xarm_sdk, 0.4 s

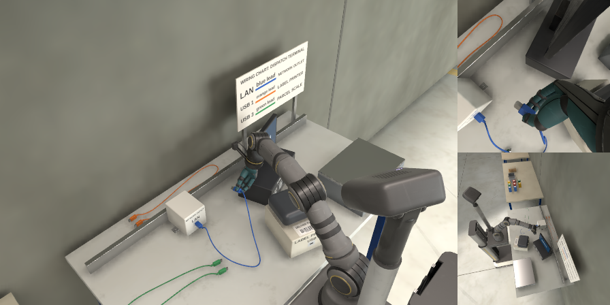R 558 -57 167, 11 75 -65, 3 -66 -75, 8, tips 12 25 104, 18 46 105, 4 46 105. Base. Camera -195 674 1219, 57 -52 -64, -70 -71 -4
arm.set_servo_cartesian([558.0, -57.4, 167.3, -130.9, -5.1, -3.6])
arm.set_gripper_position(81)
arm.move_thumb(11.9, 25.4, 103.9)
arm.move_index(17.9, 45.8, 104.9)
arm.move_middle(4.1, 45.5, 104.8)
base.move(0.0, 0.0, 0.0)

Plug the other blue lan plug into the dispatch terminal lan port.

arm.set_servo_cartesian([555.7, -57.1, 167.9, -128.9, -4.7, -3.1])
arm.set_gripper_position(0)
arm.move_thumb(14.9, 38.4, 99.9)
arm.move_index(16.9, 37.8, 101.9)
arm.move_middle(4.1, 41.5, 102.8)
base.move(0.1, 0.0, 0.0)
